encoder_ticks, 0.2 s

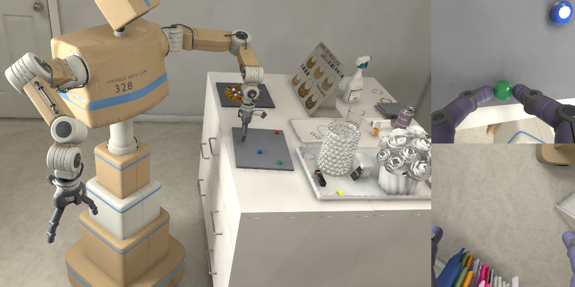R joints -46 138 11 79 -49 38 30, 405 -526 176, 0 0 -100, 0 100 0, 126, tips 0 -74 146, 0 74 147. L joints 90 51 -108 95 -72 -1 -101, 384 378 48, 0 0 -100, 58 -82 0, 19, tips 0 18 146, 0 -18 146. Torso joints 621. Base. Camera 1188 -994 1071, -47 68 -56, 78 62 9
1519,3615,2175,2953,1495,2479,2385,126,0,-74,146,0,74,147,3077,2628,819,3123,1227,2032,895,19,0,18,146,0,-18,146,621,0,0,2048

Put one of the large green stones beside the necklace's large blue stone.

1520,3615,2175,2954,1495,2478,2385,126,0,-74,146,0,74,147,3092,2717,822,3193,1209,2022,908,4,0,16,145,0,-15,146,621,0,0,2048
